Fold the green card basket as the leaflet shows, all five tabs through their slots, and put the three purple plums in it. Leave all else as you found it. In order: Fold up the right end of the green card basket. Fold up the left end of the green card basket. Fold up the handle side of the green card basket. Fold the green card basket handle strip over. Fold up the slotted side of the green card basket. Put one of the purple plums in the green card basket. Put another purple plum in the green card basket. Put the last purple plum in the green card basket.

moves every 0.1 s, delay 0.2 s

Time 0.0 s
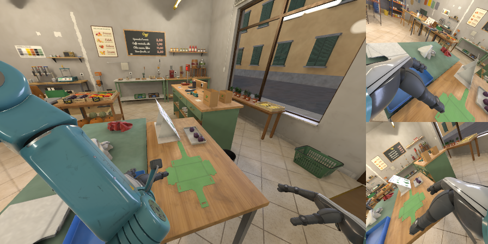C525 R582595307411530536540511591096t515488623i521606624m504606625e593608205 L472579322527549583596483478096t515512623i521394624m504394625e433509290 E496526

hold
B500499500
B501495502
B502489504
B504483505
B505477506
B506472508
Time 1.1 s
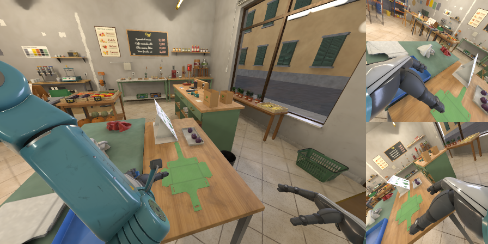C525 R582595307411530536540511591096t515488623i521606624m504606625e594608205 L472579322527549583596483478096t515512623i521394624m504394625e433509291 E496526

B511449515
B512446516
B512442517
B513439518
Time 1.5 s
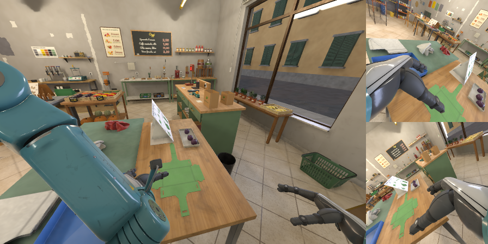C525 R582595307411530536540511591096t515488623i521606624m504606625e594608205 L472579322527549583596483478096t515512623i521394624m504394625e433509291 E496526

B514436519
B515434520
B515432520
B515430521
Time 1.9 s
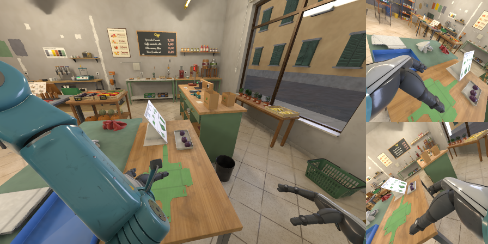C525 R582595307411530535540511591096t515488623i521606624m504606625e593608205 L472579322527549583596483478096t515512623i521394624m504394625e433509291 E496526

B516429521
B516428521
B516428521
B516429521
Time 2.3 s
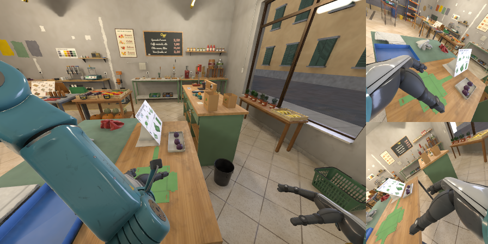C525 R582595307411530535540511591096t515488623i521606624m504606625e593608205 L472579322527549583596483478096t515512623i521394624m504394625e433509291 E496526

B516429521
B515430521
B515432521
B515434520
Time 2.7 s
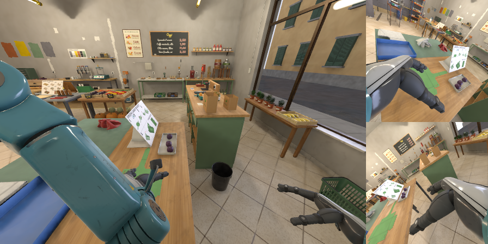C525 R582595307411530535540511591096t515488623i521606624m504606625e594608205 L472579322527549583596483478096t515512623i521394624m504394625e433509291 E496526

B514435519
B513438518
B513441517
B512445516
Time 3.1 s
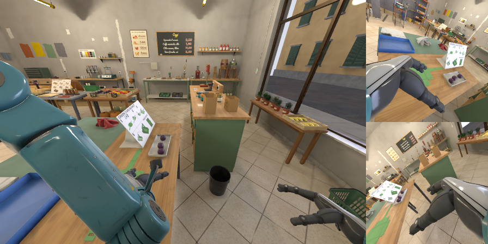C525 R582595307411530535540511591096t515488623i521606624m504606625e594608205 L472579322527549583596483478096t515512623i521394624m504394625e433509290 E496526

B511449515
B510453514
B509457513
B508462512
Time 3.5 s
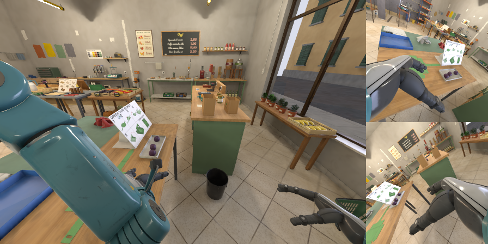C525 R582595307411530535540511591096t515488623i521606624m504606625e593608205 L472579322527549583596483478096t515512623i521394624m504394625e433509290 E496526

B507466510
B506471508
B505477507
B504483505
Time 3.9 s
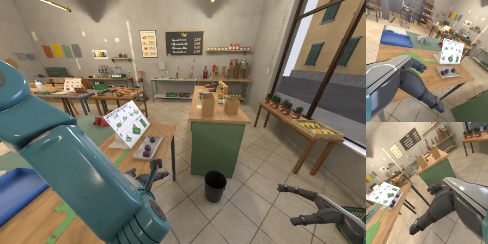C525 R582595307411530535540511591096t515488623i521606624m504606625e593608205 L472579322527549583596483478096t515512623i521394624m504394625e433509290 E496526

B503488504
B501493502
B501497502
B504497507
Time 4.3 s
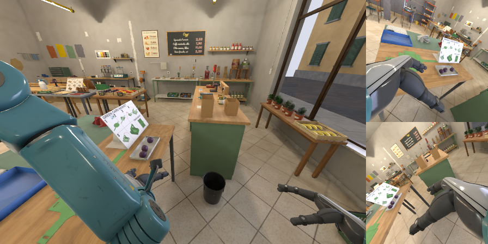C525 R582595307411530535540511591096t515488623i521606624m504606625e593608205 L472579322527549583596483478096t515512623i521394624m504394625e433509290 E496526

B510493516
B516488526
B522484534
B527481542
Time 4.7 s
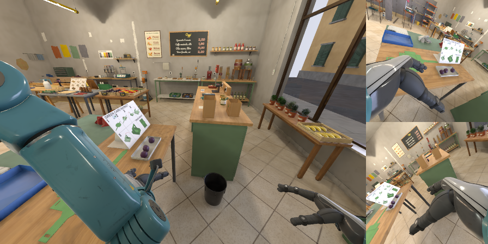C525 R582595308411530536540511591096t515488623i521606624m504606625e594608205 L472579322527549583596483478096t515512623i521394624m504394625e434509291 E496526

B532478550
B537475557
B541473563
B544471568
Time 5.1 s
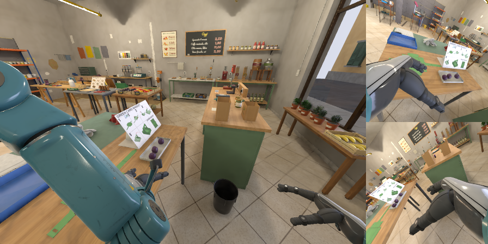C525 R582595307411530536540511591096t515488623i521606624m504606625e594608205 L472579322527549583596483478096t515512623i521394624m504394625e433509291 E496526

B547469573
B550468576
B552467579
B553467581
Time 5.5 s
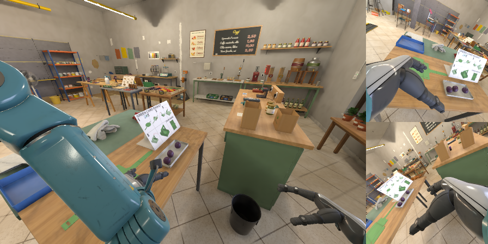C525 R582595307411530535540511591096t515488623i521606624m504606625e593608205 L472579322527549583596483478096t515512623i521394624m504394625e433509291 E496526

B553466582
B553466581
B552467579
B550468577
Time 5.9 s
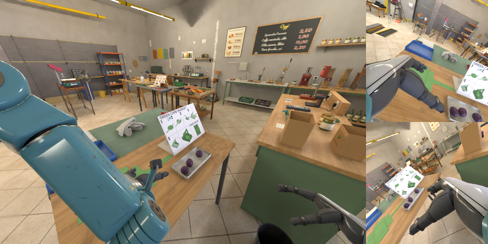C525 R582595307411530535540511591096t515488623i521606624m504606625e593608205 L472579322527549583596483478096t515512623i521394624m504394625e433509290 E496526

B548469574
B545471569
B541473563
B537475558
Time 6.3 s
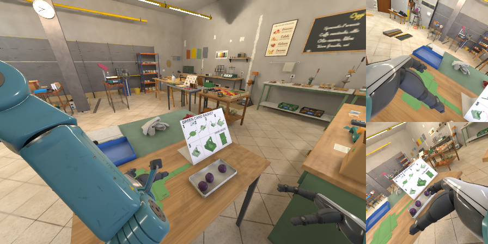C525 R582595307411530535540511591096t515488623i521606624m504606625e593608205 L472579322527549583596483478096t515512623i521394624m504394625e433509290 E496526

B533478551
B528481544
B522485535
B517488527
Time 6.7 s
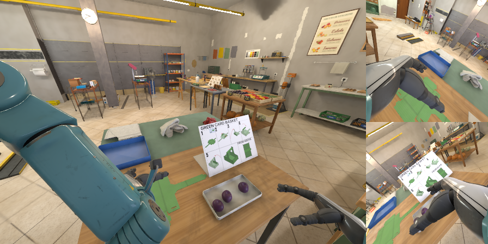C525 R582595307411530535540511591096t515488623i521606624m504606625e593608205 L472579322527549583596483478096t515512623i521394624m504394625e433509290 E496526

B511492518
B505496509
hold
hold
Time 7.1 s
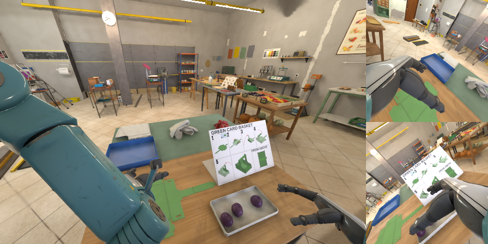C525 R582595307411530535540511591096t515488623i521606624m504606625e593608204 L472579322527549583596483478096t515512623i521394624m504394625e433509290 E496526

hold
hold
hold
hold
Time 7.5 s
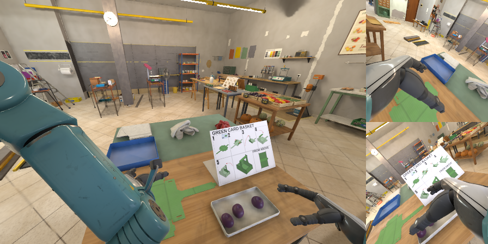C525 R582595307411530535540511591096t515488623i521606624m504606625e593608205 L472579322527549583596483478096t515512623i521394624m504394625e433509291 E496526

E501503
E503521
E508548
E512573
E513580
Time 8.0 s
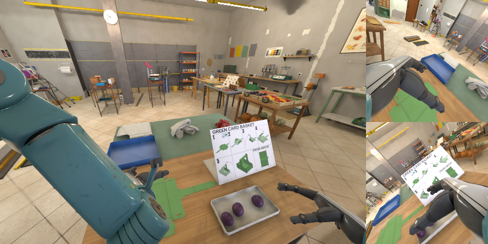C527 R582594307412530536540511591096t515488623i521606624m504606625e593607204 L473579322528549583596483478096t515512623i521394624m504394625e433509291 E497527

E511564
hold
hold
hold
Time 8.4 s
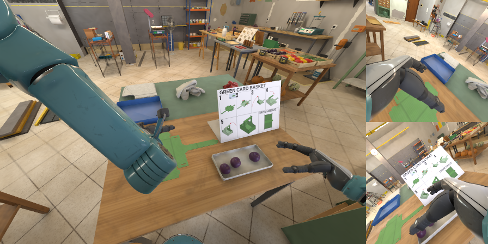C544 R586588306414530540545511589096t515488623i521606624m504606625e592601203 L478572327532549581595483473096t515512623i521394624m504394625e437503297 E499545

hold
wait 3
Lm500501500
Li498500500m500515500
Li496500500m500547485
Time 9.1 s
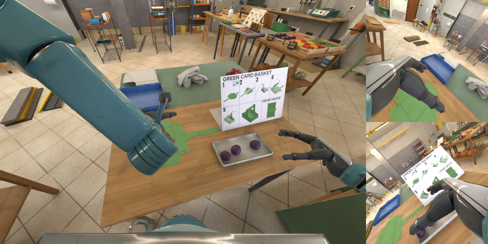C547 R587587306414530541546511588096t515488623i521606624m504606625e592600203 L479571328533549581595483472096t515512623i521394624m504394625e438502299 E500548

Li495500500m501555465
Lm502541453
Li498500500m502517465
hold
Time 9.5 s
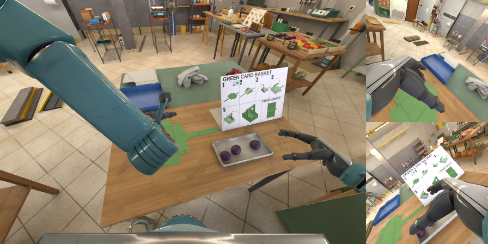C547 R587587306414530541546511588096t515488623i521606624m504606625e592600203 L479571328533549581595483472076t515512623i517395624m505447601e438501299 E500548

Lm500501494
hold
Rm500499500
Ri498500500m500485500
Ri496500500m500453485
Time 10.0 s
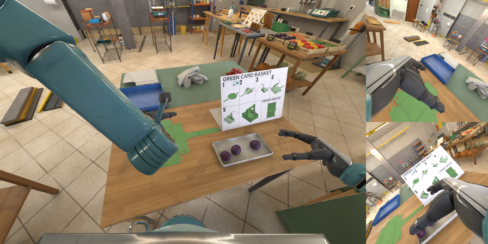C547 R587587306414530541546511588096t515488623i521606624m504606625e592600203 L479571328533549581595483472072t515512623i516395624m506456574e438501299 E500548

Ri495500500m501445465
Rm502459453
Ri498500500m502483465
Rm501495483
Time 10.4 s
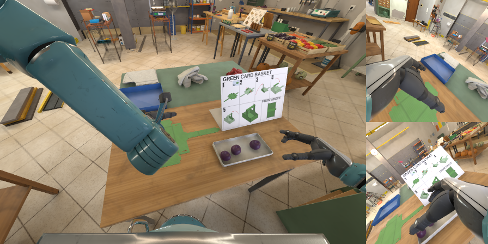C547 R587587306414530541546511588080t515488623i518606624m504561610e592600203 L479571328533549581595483472072t515512623i516394624m506456574e438501299 E500548

hold
hold
R489504505502496497500t500504501i500496501m500500499 L497511501503492489500t500495501i500505501
R478508511504492494500 L495523502505484479500t500489501i500511501
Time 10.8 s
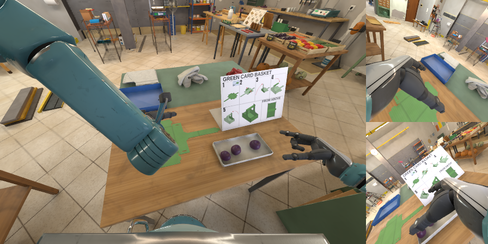C547 R587587306414530541546511588072t515488623i516605624m506544575e592600203 L479571328533549581595483472072t515512623i516394624m506456574e438501299 E500548

R472510514505490492500t500505501i500495501 L494529503506481474500t500488501i500512501
R472509514506490492500t500507501i500493501 L494528503507481474500t500489499i500513495
R472509513506490493500t500506500i500493500 L494527502507480474500t500489494i500513487
R473509513505490493500t500505500 L494527503507480474500t500488486i500513483
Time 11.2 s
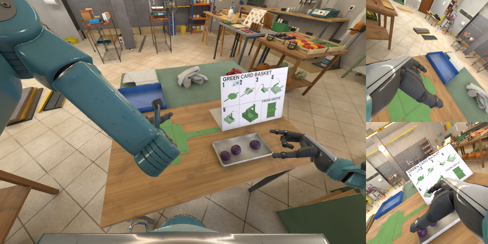C547 R579590309413534535538504592065t515492624i516601625m506544574e592601206 L477578329528537589592462487057t515502624i516405625m506456574e438511303 E500548

R473510513505490492500t499504500i499496500 L495528504507481474500t500489484i499503492
R472510513505490492500t499505500i499494497 L495528503506481474500t499496491i500503495
R472509513505490493500t500505500i500494496 L495527503506481473500t500499497i500499500
R472509513506491493500t500504498i500494492 L495526504507481473500t500496500i501505498m501500499
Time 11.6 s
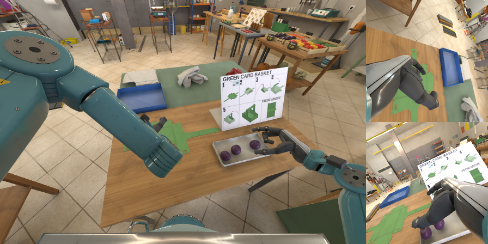C547 R568594314412541525524493597054t515499624i516593625m506544574e592603213 L474589330512520597572431505033t516487612i515421610m506456574e436526307 E500548

R472509513506491492500t500504495i500496492 L495526504507481474500t501498498i501501499m501500500
R472509513505490492500t500505492i500496492 L496524503506481474500t500495499i500504499m500500499
R473509513505490493500i500496492e496504524 L496522503506481474500t501488496i502511496m500500497
R472509513505490493500t500505491i501496492e494504524 L497519504506481474500t500501499i500499499m500500501
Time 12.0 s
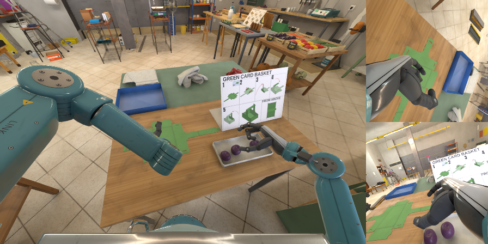C547 R556598320415549516509483598043t515505623i515584617m506544574e592605221 L471600332490510599538408513028t516483609i516424609m506456574e431539307 E500548

R472509513505490492500t500505491i501496495e494503524 L497516504507480474500
R472509513506490492500t501505492i501495498e495502524 L498513503506480475500
R472510513506491493500t501505495i501495500 L499510503506479476500
R472509513505491493500t501504497i501495500 L500506503505478476500
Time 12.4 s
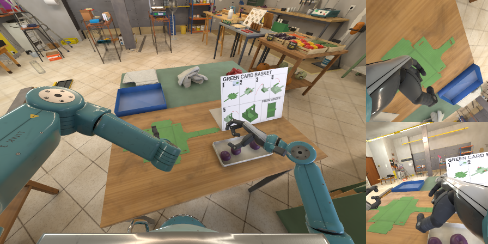C547 R544602325419558507492476597034t515512612i516578608m506544574e591606231 L469608333465510593497400510025t516481607i517425607m506456574e426549305 E500548

R472509513505490493500t500505499i500495500 L500504503505477477500
R472509512505490492500t500505499i500495500 L499503503505477477500
R472509511505490492500t500505500i500495500 L499502503505477477500
R472508511506490493500t501503500i501495500 L500500503505477477500
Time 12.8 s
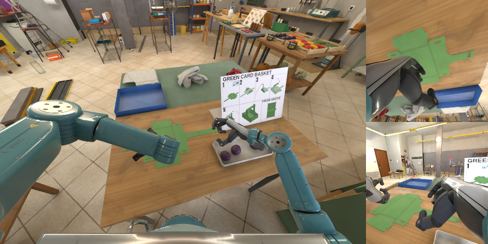C547 R533607330424566501476470592025t516518607i517572608m506544574e588607241 L468612334442520579463407495029t516483607i516423607m506456574e422556303 E500548

R472509511506491493500t501502500i501495500 L500498503505477477500
R472510511505491493500t501503500i501495500 L499497503505477477500
R471510510504491493500t500504500i500495500 L497498503505477477500
R470510510504491493500t500504500i500495500 L495498503505477477500
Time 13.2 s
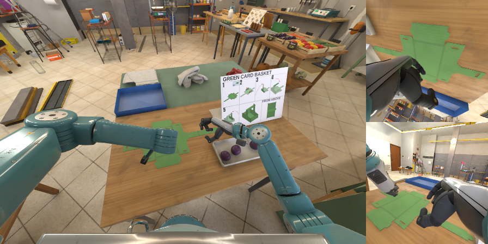C547 R521611335432573496459467585017t517523606i518566608m506544574e584606251 L467612334428537558440425472029t516484607i516423607m506456574e419561300 E500548

R470510509505491493500t500504500i500495500 L494499503505477477500e485507491
R472510508505491493500t501504500i501495500 L493499502505477477500
R473510508505491494500t501504500i501495500 L490500502505477478500
R474509507505490494500t501504500i501495500 L488501502505476478500
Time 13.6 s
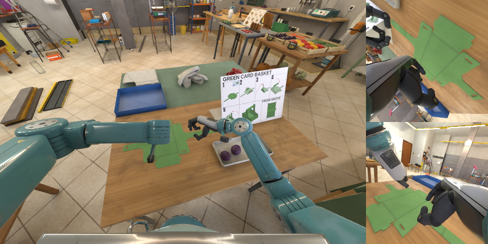C547 R509615339441580492445467577010t517527607i518560608m506543574e578604261 L465613335428558537432450446029t516484607i516423607m506456574e413565297 E500548

R479507506506489492500t500504500i500495500e494488523 L483504503505475479500
R483505505508487491500t500504500i500495500e499485524 L477506503504474480500
R487505504509486491500t500504500e500484523 L472508502504474480500
R486505503509485491500t500504500e498484522 L469510501504474480500
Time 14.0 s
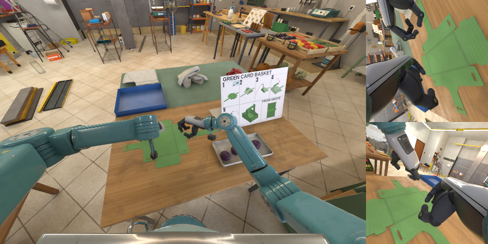C547 R499619342451586490431468565002t518532607i519554608m506543574e573601270 L461614335440578518444475421029t516484607i516423607m506456574e405569291 E500548

R487505503509486491500t500504500e494485520 L466511501504474480500
R488504503509486491500t500504500 L464512501504474480500
R489504503509486491500t500505500 L463512501504474480500
R488504503509486491500t500505499 L464513500504474481500
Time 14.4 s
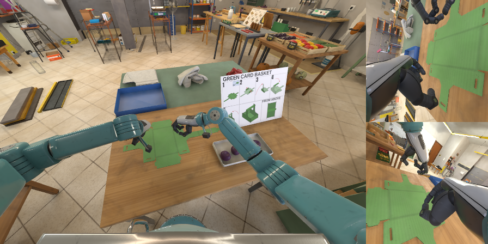C547 R494622344464593493415471545000t518537607i519551608m506543574e572594280 L449618335462592503473492404029t516484607i516423607m506456574e394572281 E500548

R488505503509486491500t500502498i501497498 L464513500504474481500
R489504502508486491500t500502498m500500497 L466512500504476482500e479492473
R494502501505491494500 L478508500502484488500
Rm500500497 L492503500501494495500
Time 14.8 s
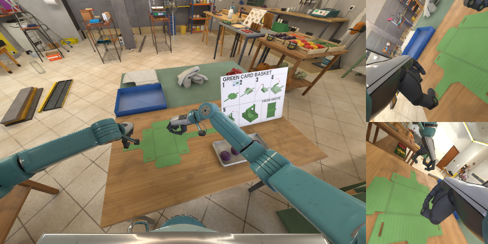C547 R490624345478597500405478523000t518540607i519552608m506543574e566589286 L435624336489599499510500400029t516484607i516423607m506456574e383572268 E500548

R501501500i500498499m500500497
Rm500500497
hold
R496510501500499498500t500502499 L499503499
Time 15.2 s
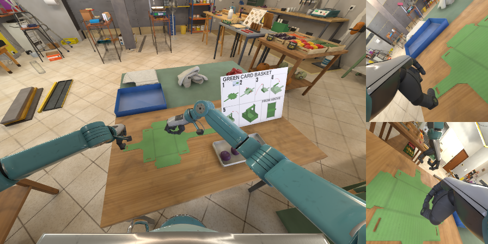C547 R488625345483599502403483514000t518540606i520551608m506544570e563587288 L429626336500600500523500403029t516484607i516423607m506456574e379570263 E500548

R490527502499498494500 L497509498
R488535502499497493500t500501499i500499499 L495515498
R491532502500498495500 L494517498
R496525501500499497500 L495516498
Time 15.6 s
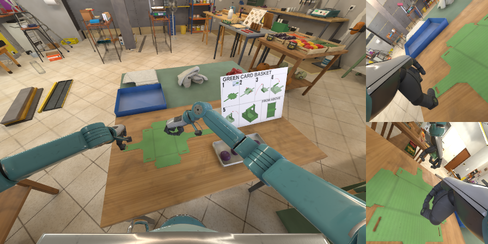C547 R486630346486599502402486513000t517540606i519551608m506544568e560586289 L429627335500600500523500403029t516484607i516423607m506456574e379571263 E500548

R499518500500500499500 L496515498
R500513500e499499501 L495516498
R500510500e501499502 L495516498
R501510500t502509496i502492496e500499501 L496513498
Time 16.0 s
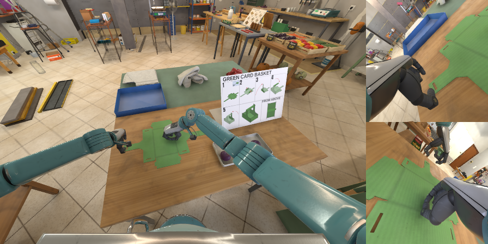C547 R485641346492600501401491511000t517539606i519551608m506544568e553585289 L427634335500600500523500403029t516484607i516423607m506456574e379572261 E500548

Rt502516491i503486491m500500499
Rt503520488i504483488m500500497
hold
Rm500500497
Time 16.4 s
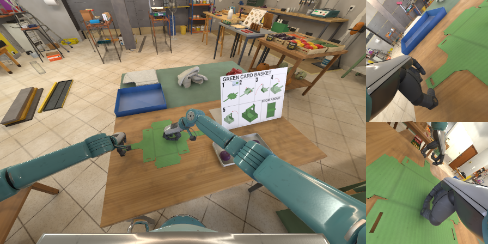C547 R484642347491600501401491511000t518539605i520550606m506543568e553584290 L425639334500600500523500403029t516484607i516423607m506456574e379573260 E500548

Rm500501498
Rm500501498
Rm500501498 L499501502
hold
Rt502518490i503485490m500501498
